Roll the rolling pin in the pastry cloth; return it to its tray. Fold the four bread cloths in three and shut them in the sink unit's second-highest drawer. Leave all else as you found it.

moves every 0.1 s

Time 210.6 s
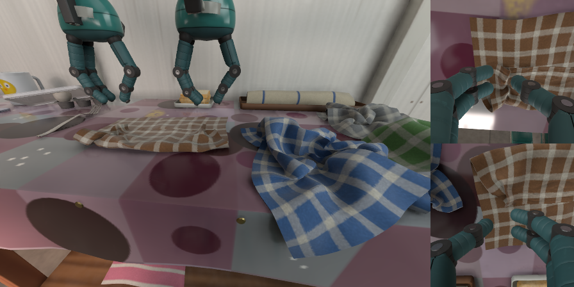C528 R495511321500600500400500508020t500481645i512518646m488518646e567449301 L449512325500600500600500494020t500519645i512482646m488482647e388435288 E506529

R494508477t500519492i500485494m500485494 L507508483500503500500t500482493i500513495m500514495e500496499
R495506482t500503499i500498499m500497499 L505506487t500497499i500502499m500502499e500499500
R496505488t500508497i500493498m500493498 L503504491500501499500t500492497i500507498m500507498
R498502494500501500500t500490505i500507504m500507504 L501502496t500509504i500495503m500494503
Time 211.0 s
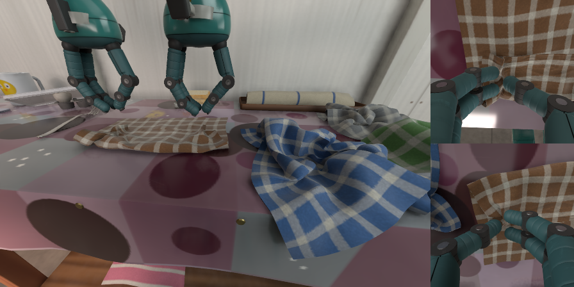C528 R493514313500600501400500509002t500491642i512510644m488510644e566450301 L452515319500600500600500490004t500510642i512488644m488489644e388435287 E506529

Ri500506503m500506503
L500500500
Rt500497501
R500501501
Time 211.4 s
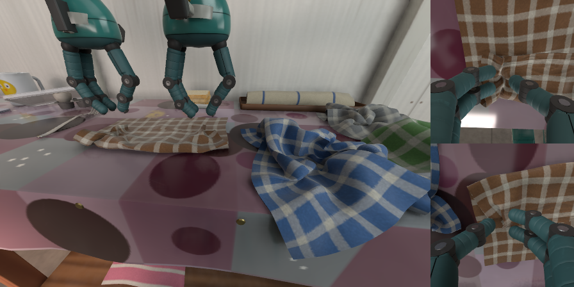C528 R493514313500600501401500510015t500483646i512516647m488515647e566450301 L452515318500600500600500490015t500517645i512484646m488485647e387435287 E506529

R500503500 L500503500
R500506500 L500506500
R500511500 L501510500
R500514500 L501514500
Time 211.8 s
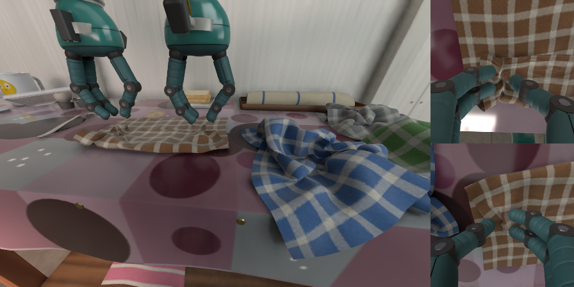C528 R493517313500600500401500510015t500483646i512516647m488516647e566452301 L452518318500600500600500490015t500517645i512484646m488485647e388436288 E506529

R500515500499499501500 L500516500500500501500
R499515500 L500515500
R500512500 L500511500
R500508500 L499508499
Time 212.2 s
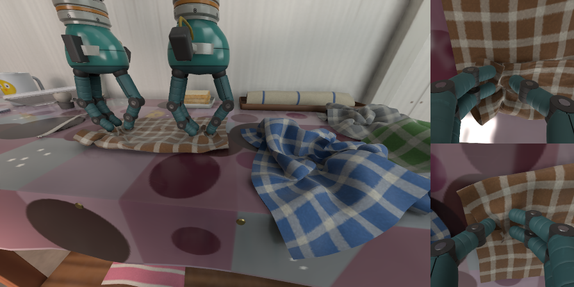C529 R493523313499600500400500509015t500483646i512516647m488516647e566456301 L452524318500600500600500490015t500517645i512484646m488485647e389439290 E506529

hold
L500501500
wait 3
R500501500 L500501500
L500502500
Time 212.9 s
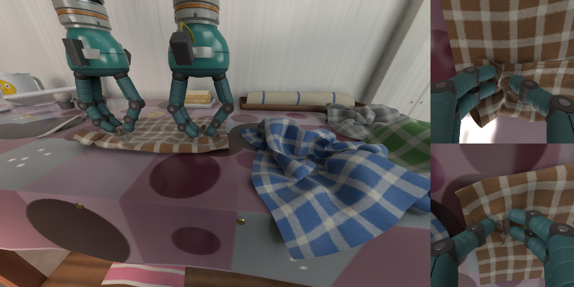C528 R493524313499600500400499509015t500483646i512516647m488516647e566456301 L452525318500600500600500490015t500517645i512484646m488485647e389439290 E506529

R500502500
L500501500
R500501500 L500502500
R500501500 L500502500499501500500
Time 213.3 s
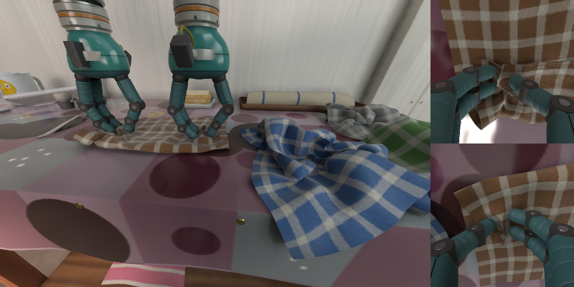C528 R493525313499600500400500509015t500483646i512516647m488516647e566457301 L452526318500600500600500490015t500517645i512484646m488485647e389439290 E506529

hold
R500501500 L500501500500500500500
R500502500
L500501500
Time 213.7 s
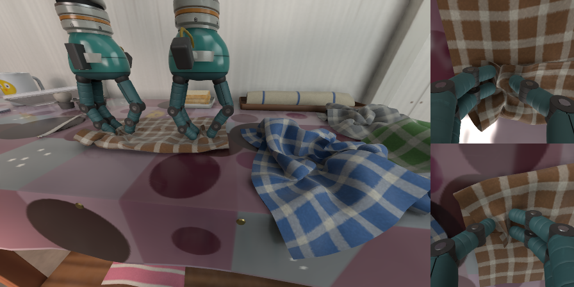C528 R493525313499600500400499509015t500483646i512516647m488516647e566457301 L452526318500600500599500490015t500517645i512484646m488485647e389440291 E506529

L500501500
Lm500499500
hold
Rm500501500
Rt500491500i500508500m500510500 Lt500510500i500490500m500490500
R502501500t500482500i500514500m500518500 L498501500t500518500i500482500m500482500
R504501500t500481499m500519499 L497501500t500519500i500481500m500481500
R504501500t500484499m500516499 L497501500t500515500i500484500m500485500
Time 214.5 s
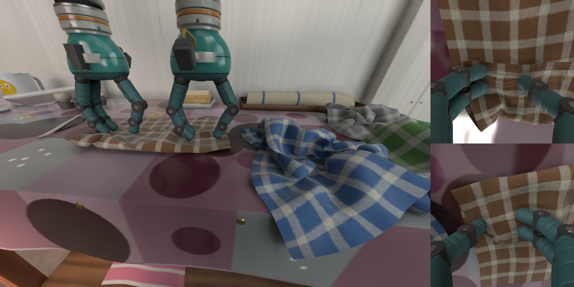C528 R493525313499600500400499509040t500470645i512526647m488529646e567457301 L451526318500600500599500490042t500531645i512472646m488471646e389440290 E506529

R503501499t500490499i500505500 L496501501t500508500m500490499
R503500499t500496500i500499500m500504500 L496501501t500497500i500502500m500502500
R503501500t500513498i500491498m500490499 L497501501t500484497i500514498m500514498
R503501500t500528494i500481495m500478497 L497501500t500471491i500524495m500524495
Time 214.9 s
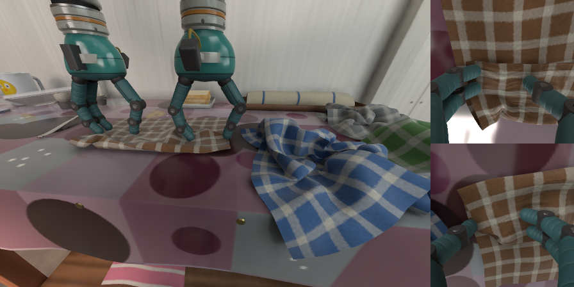C528 R495526312499600500400499509050t500464644i512527646m488535646e569457301 L450527318499600500599501490044t500530645i512470646m488469646e388440289 E506529

R504501500t500537488i500474491m500470493 L497501500t500468487i500527492m500527492
R504500500t500526491 L497500501t500480492i500518495m500518495
R503500500t500511498i500488498m500487498 L498500501t500494501i500508500m500508500
R501501500t500473510i500524507m500520506 L499501500t500503505i500501503m500501503
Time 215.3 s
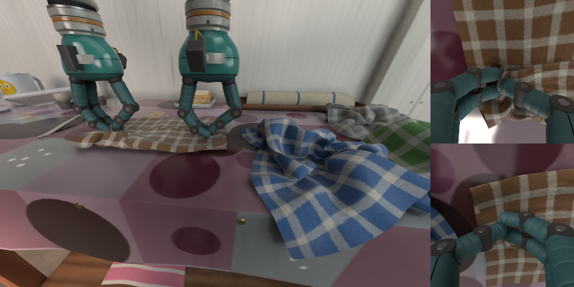C528 R496526312499600500400499509000t500497635i512505639m488508640e570457301 L448527319500600500599500490000t500506637i512490641m488490641e387440289 E506529

Lt500506505i500498503m500498503
Rm500519504 Lt500505504i500498502
Rt500487503i500511502m500512502 L500501500t500504503m500498502
Rt500491501i500507501m500508501 Lt500503502i500498501
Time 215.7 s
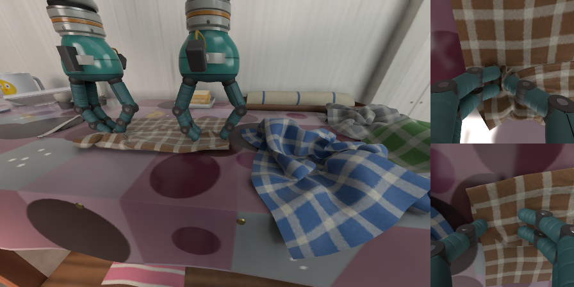C528 R496526313499600500400499509036t500473645i512527646m488526646e570457301 L448527319500600500599500490004t500511643i512490644m488489644e387440289 E506529

Rt500491501i500506501m500508501 Lt500503502i500498502m500498502
Ri500506501 Lt500503502
Rt500492501i500506501m500506501
hold
Rt500492502
Lt500503501i500497501m500497501
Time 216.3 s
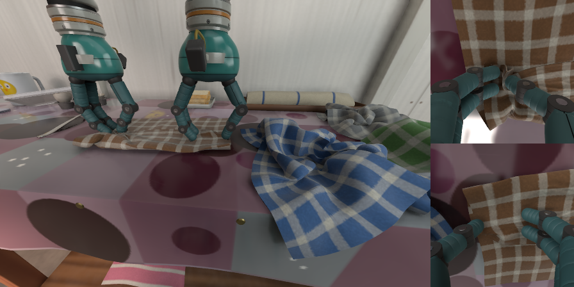C528 R496526313499600500400499509045t500469645i512531646m488531646e570457301 L448527319500600500599500490006t500512644i512489645m488489645e387440289 E506529

L499501500t500510502i500490502m500491502
Ri500503501m500503501 L499500500t500519502i500481502m500482502
L499500500t500521501i500479501m500479501
Ri500502500m500502501 L498501501t500518500i500481500m500481500
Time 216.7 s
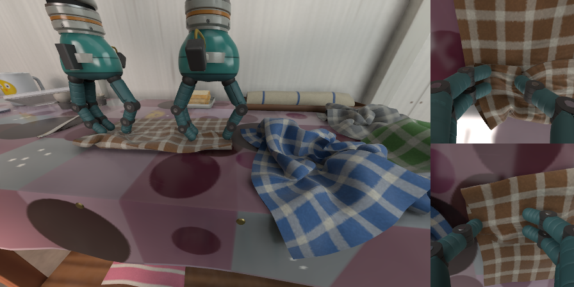C528 R496525313499600500400499509047t500468646i512532647m488532647e570457301 L448526319500600500599500490033t500527645i512476647m488477647e387440288 E506529

Rt500496500m500501501 L497502501t500513499i500485499m500484499
Ri500501500 L497501500t500509499i500488499m500488499
L497501500t500501500m500491500
Rm500501501 Lt500498500i500500501m500500501
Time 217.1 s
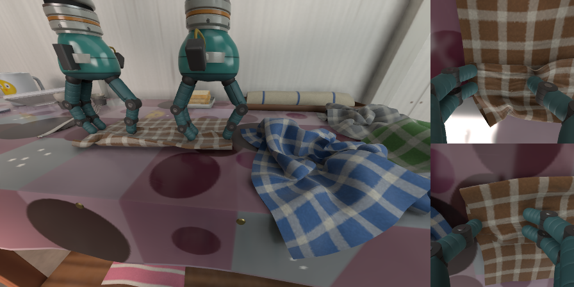C528 R496525313499600500400499509048t500467646i512532647m488531647e570457301 L447527319499600500599501490060t500539645i512462646m488462646e386440288 E506529

Rt500497501i500499501m500500501 L499501501t500487499i500512500m500512500
Rt500498501 Lt500476495i500522497m500522497
Ri500499500 Lt500471491i500526494m500526494
Rt500499500i500499500m500501500 Lt500480493i500519495m500519495
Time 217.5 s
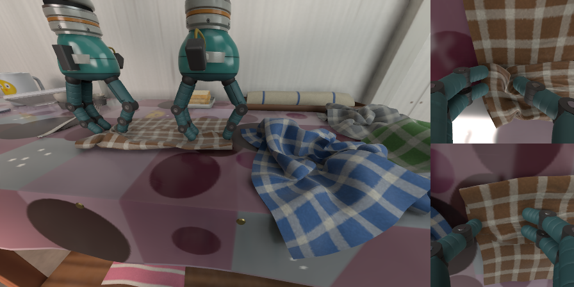C528 R496525313499600500400499509047t500467646i512531647m488531647e570457301 L447527319499600500599500490020t500518641i512480643m488480644e386440288 E506529

L500500500t500492499i500509499m500509499
Rt500499500m500499499 Lt500500502i500500502m500500502
Ri500498499 Lt500503504i500496504m500496504
Rm500498499 L497499501t500503502m500496503
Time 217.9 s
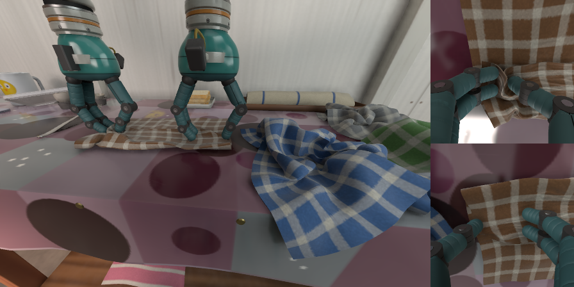C528 R496525313499600500400499509046t500468646i512531647m488532647e570457301 L447527319500600500599500490012t500516643i512487644m488487644e386440288 E506529

Rm500498500 L497498501t500502501i500497502m500497502
Ri500498500m500498500
Rt500499500 L500498500t500500501
Rm500497500 Li500499501m500499501
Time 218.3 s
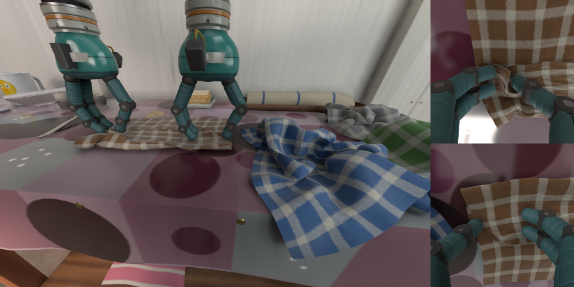C528 R496525313499600500400499509045t500468646i512530647m488531646e570457301 L446526319500600500599500490018t500520645i512484645m488485645e385440287 E506529

L500498500m500498501
hold
L500498500t500505500i500493500m500493500
Lt500515499i500484500m500485500
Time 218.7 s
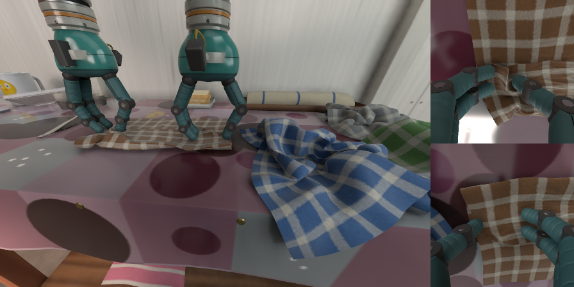C528 R496525313499600500400499509045t500468645i512530647m488530647e570457301 L446525319500600500599500490020t500521646i512483646m488483646e385440287 E506529

L500499500t500519499i500484500m500484500
Rt500500501 Lt500511500
Lt500503500
R500500500500500500500
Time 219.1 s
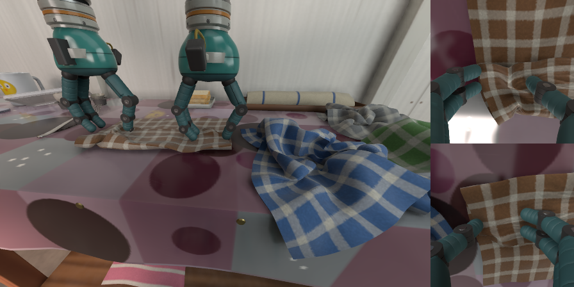C528 R496525313499600500400499509044t500469646i512529647m488529646e570457301 L446525319500600500599500490053t500537645i512467646m488466646e385440287 E506529

Lt500498500
Rt500500499
Ri500501500m500501500
hold
R500497500 L500497500
R500491501m500501500 L500491500500499500500
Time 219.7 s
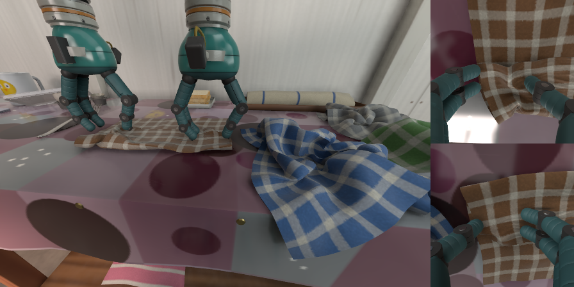C529 R496524312499600500400499509044t500469645i512530647m488529646e570457301 L446524319499600500600500490052t500535645i512467646m488466646e385439287 E506529

R500486502500499500500 L500488501500496500500
R501486503500497500500 L500488502500491500500
R501490505500495500500 L499491504500487500500
R501495507500494500500 L499495505500484500500
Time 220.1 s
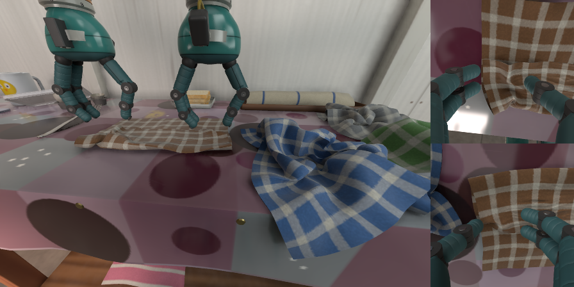C528 R496519314499600500400499504044t500469645i512530647m488530646e570454301 L446519320500600500600500505052t500535645i512467646m488466646e385438285 E506529

R502498507500494500500 L500498505500482500500
R502499507500494500500 L500499505500481500500
R502499506500494500500 L499500504500482500500
R501499506500494500500 L499500504500482500500
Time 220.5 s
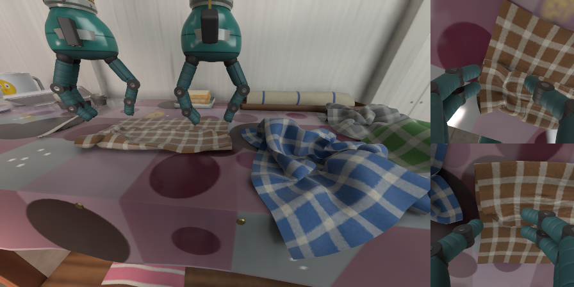C528 R497519317499600500400499495044t500469645i512530647m488530646e571455301 L446519322500600500596500529052t500535645i512467646m488466646e385438286 E506529

R501499507500494500500 L500499505500482500500e504496502
R502500507500494500500 L500499505500482500500
R502500507500494500500 L500499505500482500500
R502499507500493500500 L500500505500482500500
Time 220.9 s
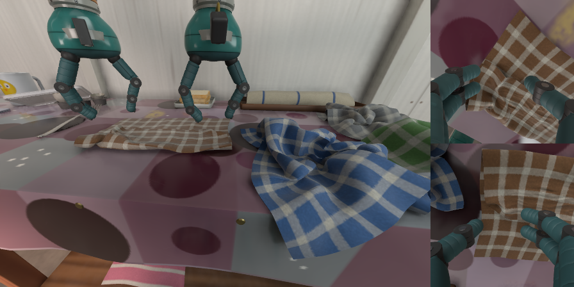C528 R498518320499600500401499485044t500469645i512530647m488530646e571455301 L446518324500600499582500558052t500535645i512467646m488466646e386437286 E506529

R501499506500493499500 L499500505500482500500
R501499507500494499500 L499499504500482500500
R501499507500494500500 L500499504500482500500
R501499506500494500500 L500499505500482501500
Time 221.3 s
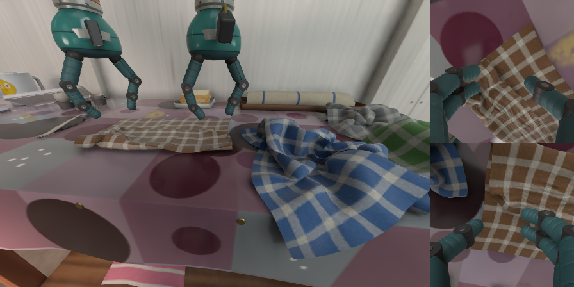C528 R498518323500600499403500476044t500469645i512530647m488530646e570455301 L445518326500600499565500576052t500535645i512467646m488466646e386437287 E506529

R502499506500494500500 L500499505500482501500
R501499507500493500500 L499499505501482500500
R502499507500494500500 L499499505501482500500e502495500
R502499506501494500500 L499499505500482500500
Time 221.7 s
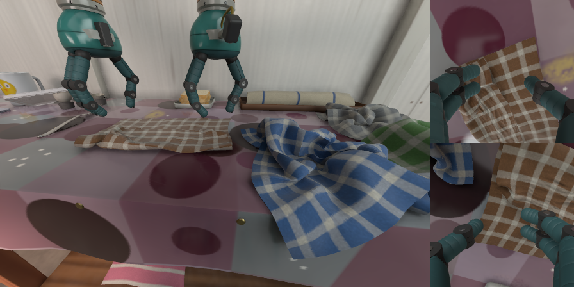C528 R499517326500600499406500466044t500469645i512530647m488530646e570455301 L445518328500600500539500592052t500535645i512467646m488466646e387437288 E506529

R502499507501494500500 L500499505500482500500
R501499507500494500500 L499500504500481500500
R501499507500494500500 L499500504500482500500
R501499506500493500500 L500499505500482500500
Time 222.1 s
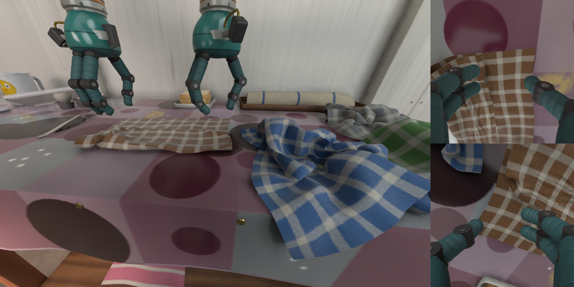C528 R500517329500600500409500458044t500469645i512530647m488530646e569456301 L445518330500600500515500599052t500535645i512467646m488466646e388436288 E506529

R502499507500493500500 L500499505500482500500
R502499507500494500500 L500499505500482500500
R501499507500494500500 L499500504500482500500
R501499507500494500500 L499500504500482500500
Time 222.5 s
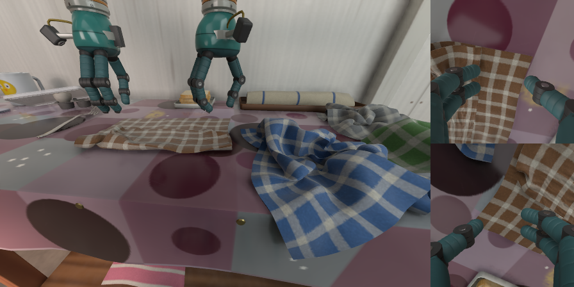C528 R500516332500600500414500449044t500469645i512530647m488530646e569456301 L445517332500600500484500599052t500535645i512467646m488466646e389436289 E506529

R502499506500494500500 L499499505500482500500
R502499506500494500500e498496500 L500499505500482500500e503496501
R502499507500494500500 L500499505500482500500
R501499507500494500500 L500499505500482500500
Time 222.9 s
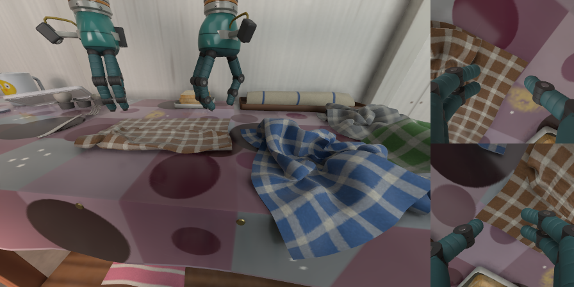C528 R501516334500600499419499442044t500469645i512530647m488530646e568455301 L445517334500600500461500592052t500535645i512467646m488466646e390435290 E506529

R501500507500494500500 L499499505500482500500
R501499507501493500500 L499499504500482500500
R502499506501494500500 L500499504500484500500
R501499504500496500500 L500500503501488501500
